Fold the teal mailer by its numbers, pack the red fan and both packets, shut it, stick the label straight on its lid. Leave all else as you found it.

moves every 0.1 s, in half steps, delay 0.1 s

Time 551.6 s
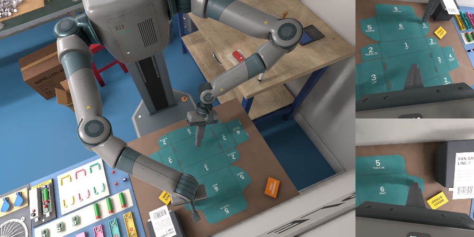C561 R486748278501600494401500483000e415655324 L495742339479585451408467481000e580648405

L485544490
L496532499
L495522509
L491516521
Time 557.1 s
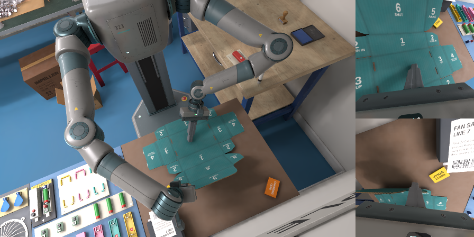C561 R482729293510593536401512496000e408652321 L487749350478582447408465483000e578664406

R480522590524472526500
R488534593524470516500 L498514502502500498500
R494540594521468509500
R498540591517468505500e531534519
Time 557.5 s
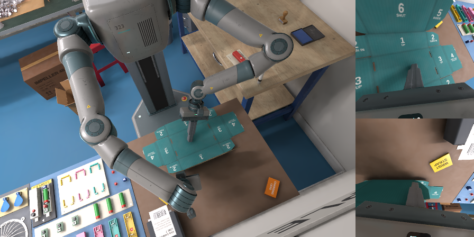C561 R479733307491588547402500482000e417655325 L487749350478582448408464483000e578664406

R501536583512472504500
R499528575506476501500
R496518564498484500500
R493512558491492495500
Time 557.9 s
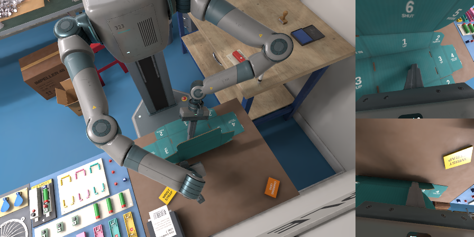C561 R480738319482585550405500467000e420659326 L487749350478582448408465483000e577664405

R489516557484498483500 L498514500
R489522557480502471500
R488530555474504460500e361500467
R486538552470504455500e354502474
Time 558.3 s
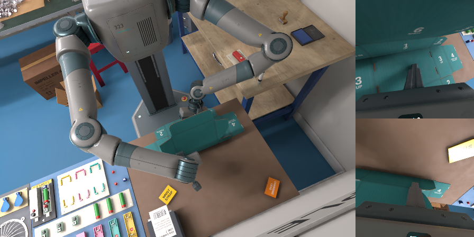C561 R478736325489590542406505465000e409657322 L487749350479582447408465483000e577664405

R485546548471506453500
R486550540472508455500
R489522531483506467500
hold
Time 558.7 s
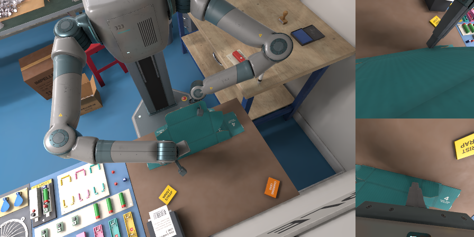C561 R476742331512596527408521466000e388657319 L487749350478582448408465483000e577664405

hold
hold
hold
hold
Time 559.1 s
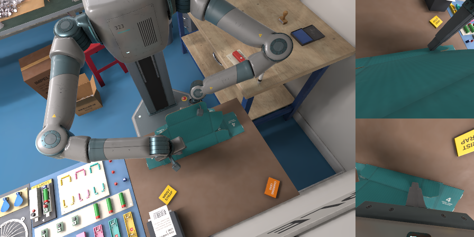C561 R476742333518595524409525466000e381658319 L487749350478582448408465483000e578664405

R500496472519496493500
R501490439533494481500
R487496413537496457500
R466508408526502437500 L498514500504500501500
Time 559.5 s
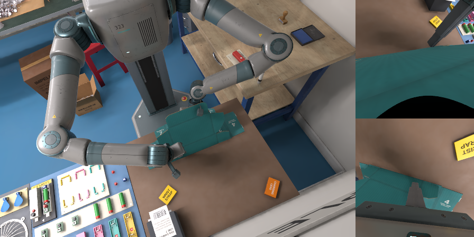C561 R476741328522592534411533467000e380660319 L487749350478582447408465483000e577664405

R430514416507512428500 L500516500510500503500
R402514428490522434500e307564559 L498516498517502509500
R387506456479526452500 L500518498523502512500
R390498491475526476500 L500518498524502514500
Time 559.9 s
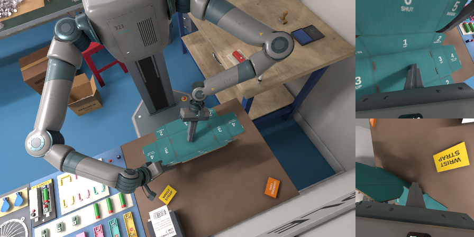C561 R465743315554576536427564474000e358672325 L487750350475584452409463482000e578662405

R420492548474518508500 L500518498526502514500
R456488603477508533500 L500518498526502516500e493456479
R489488638477502547500 L500518498526502516500
R509492649478500551500 L500518498524502516500
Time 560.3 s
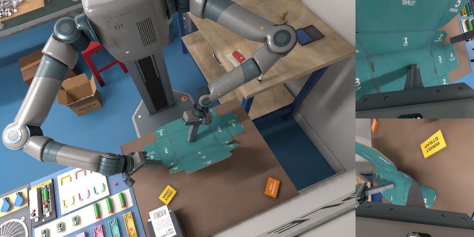C561 R453742323554582520423558472000e337669332 L487750349468588465412458478000e578654404

R526500650479502547500 L500518498524502514500
R540506646478502541500 L500516498523502512500e484470475
R551512643478502535500 L500516498517502509500e487486482
R555514642477502533500 Le491506491
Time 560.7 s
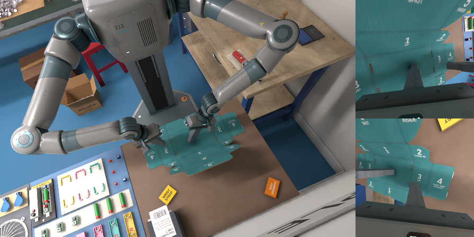C561 R457742347531595509411533467000e351665325 L487750349459589478415454473000e577645400

R553516644475502531500
R549520645471504528500
R541528644468504525500
R534530637464504521500e731560562
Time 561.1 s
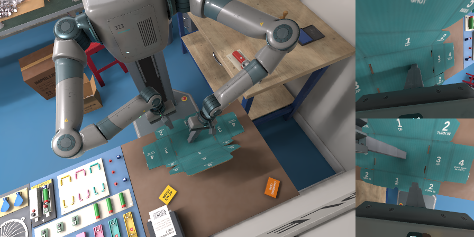C561 R466745370515599495407512465000e384671322 L487750349458588480416454472000e576644399

R521522600472504514500
hold
hold
hold
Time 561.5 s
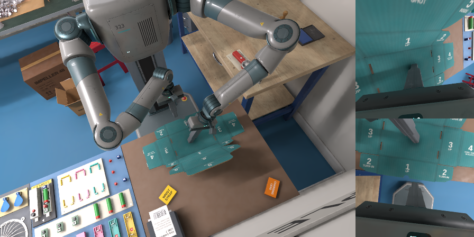C561 R470749386507598480406500466000e414679330 L487750349457588480416453472000e576645399

hold
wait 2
R500500500
R500502500
R498504500
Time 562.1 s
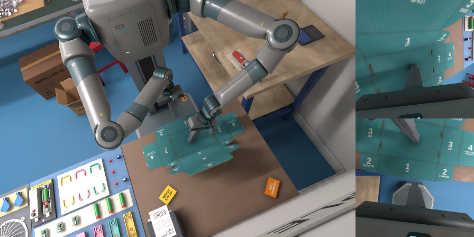C561 R470749386507598480406500466000e415679331 L487750349458588480416453472000e576645399

R498502500
hold
hold
R499524494
R500544486498498498500
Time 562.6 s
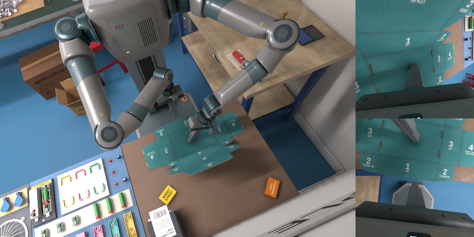C561 R470749386507598480406500466000e415679331 L487750349458588480416453472000e576645399

R501546480496498497500
R503526478494498497500
R503500482
R502480486498500498500
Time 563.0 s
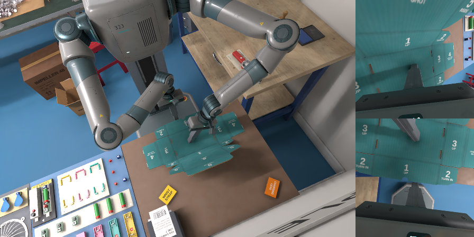C561 R470755383508597478406500466000e413682331 L487750349458588480416453472000e576645399

R500464488501500494500e486472484
R499454482502500488500e471466477
R498448471505500483500
R498444463505500479500
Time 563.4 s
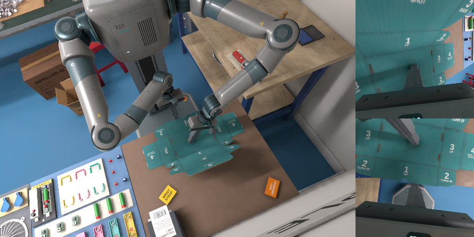C561 R470751382510597479406502465000e411679330 L487750349457588480416453472000e576645399

R497446451506502477500
R497450443508502475500
R496458433510502473500
R497466425512500474500e366464475
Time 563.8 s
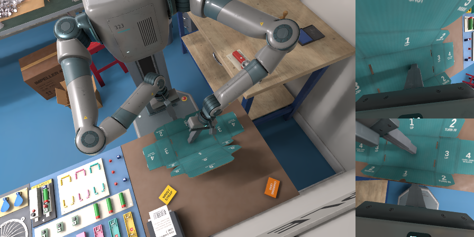C561 R470743376522596483407515466000e399674325 L487750349458588479416453472000e576645399

R503480426
R511490431504500488500
R515502442
R518508448
